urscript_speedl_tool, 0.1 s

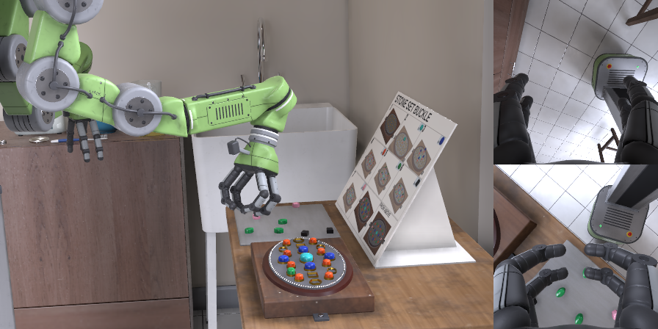R -26 484 1615, -29 90 -32, -73 1 69, 22, tips 18 -19 131, 18 19 130, -18 19 131, -18 -19 131. L -458 455 2163, 0 100 0, 48 0 -88, 126, tips 18 74 147, 18 -74 147, -18 -74 147, -18 74 147. Base. Camera 541, -1 23 97, 100 4 0

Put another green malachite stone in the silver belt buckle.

speedl(in_tool([-0.053, 0.036, 0.062, -0.09, -0.05, 0.21]), a=5) # right
rq_move(211) # right
set_thumb([0.000, 0.000, 0.000]) # right
set_index([0.000, 0.000, 0.000]) # right
set_middle([0.000, 0.000, 0.000]) # right
set_ring([0.000, 0.000, 0.000]) # right
speedl(in_tool([0.000, 0.000, 0.000, 0.00, 0.00, 0.00]), a=5) # left
rq_move(0) # left
set_thumb([0.000, 0.000, 0.000]) # left
set_index([0.000, 0.000, 0.000]) # left
set_middle([0.000, 0.000, 0.000]) # left
set_ring([0.000, 0.000, 0.000]) # left
set_base([0.000, 0.000, 0.00])
